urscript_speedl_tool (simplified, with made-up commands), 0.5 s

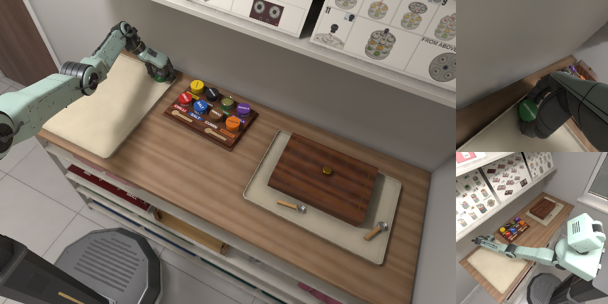R -259 1053 1117, 0 100 0, 100 0 -10, 53, tips 20 19 149, 31 91 150, 8 91 150, -13 49 73. Base. Camera 1075, 4 83 55, 100 -5 0

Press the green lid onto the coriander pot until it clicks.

speedl(in_tool([0.000, 0.000, -0.019, 0.00, 0.00, 0.00]), a=5)
rq_move(170)
set_thumb([0.000, 0.000, 0.000])
set_index([0.000, 0.000, 0.000])
set_middle([0.000, 0.000, 0.000])
set_ring([0.000, 0.004, -0.008])
set_base([0.000, 0.000, 0.000])
